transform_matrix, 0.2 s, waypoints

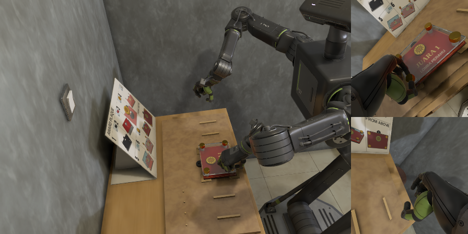R 442 -302 131, 1 0 -100, 64 -77 1, 21, tips 17 22 106, 17 72 108, 7 43 74, -10 41 65, -21 39 60. L 387 77 41, 0 0 -100, -98 19 0, 9, tips 20 -30 106, 18 -63 108, 6 -45 63, -10 -43 56, -22 -42 51. Base. Camera 550 970 992, 2 -80 -59, -99 6 -11
right matrix: 0.770 0.639 0.005 0.442 0.639 -0.770 -0.004 -0.302 0.001 0.007 -1.000 0.131; gripper: 0.021; thumb: 0.017 0.022 0.106; index: 0.017 0.072 0.108; middle: 0.007 0.043 0.074; ring: -0.010 0.041 0.065; little: -0.021 0.039 0.060
left matrix: -0.194 -0.981 -0.005 0.387 -0.981 0.194 0.002 0.077 -0.001 0.005 -1.000 0.041; gripper: 0.009; thumb: 0.020 -0.030 0.106; index: 0.018 -0.063 0.108; middle: 0.006 -0.045 0.063; ring: -0.010 -0.043 0.056; little: -0.022 -0.042 0.051
base: 0.000 0.000 0.000

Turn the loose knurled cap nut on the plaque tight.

right matrix: 0.770 0.638 0.005 0.442 0.638 -0.770 -0.004 -0.302 0.001 0.007 -1.000 0.130; thumb: 0.017 0.023 0.106; index: 0.016 0.072 0.108; middle: 0.007 0.044 0.073; ring: -0.010 0.041 0.066; little: -0.021 0.039 0.059
left matrix: -0.196 -0.981 -0.007 0.387 -0.981 0.196 0.000 0.077 0.001 0.007 -1.000 0.042; gripper: 0.007; thumb: 0.020 -0.028 0.106; index: 0.018 -0.064 0.108; ring: -0.010 -0.044 0.056; little: -0.021 -0.041 0.051
